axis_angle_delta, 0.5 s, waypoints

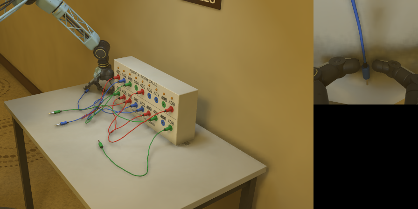R 767 327 4, 12 16 -98, -63 78 5, 19, tips 0 -22 157, 30 125 157, 0 21 160, -30 123 159. Base. Camera 137 -1589 888, 40 81 -43, 90 -43 3

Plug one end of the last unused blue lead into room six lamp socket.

position: 0.0 0.0 -0.3; rotation: 0.69 0.61 -0.39 0.3; gripper: 0.8; thumb: 0.0 0.3 0.1; index: 0.0 0.0 0.0; middle: 0.0 -0.8 0.0; ring: 0.0 0.3 -0.2
base: 0.0 0.0 0.0
